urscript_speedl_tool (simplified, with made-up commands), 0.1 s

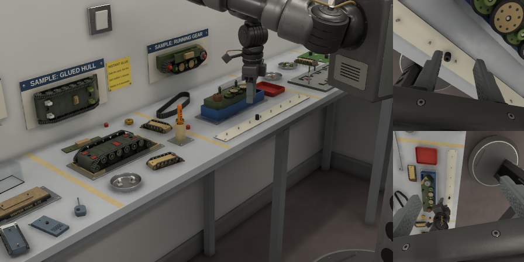R 426 187 1787, 0 100 0, 92 0 -40, 110. L 171 615 1594, 0 100 0, 27 0 96, 44. Base. Camera 694, -1 42 91, 100 2 0

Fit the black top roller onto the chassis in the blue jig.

right: speedl(in_tool([0.000, 0.000, 0.000, 0.00, 0.00, 0.00]), a=5)
right: rq_move(0)
left: speedl(in_tool([-0.052, -0.021, 0.074, -0.01, 0.00, 1.02]), a=5)
left: rq_move(152)
set_base([0.000, 0.000, 0.00])
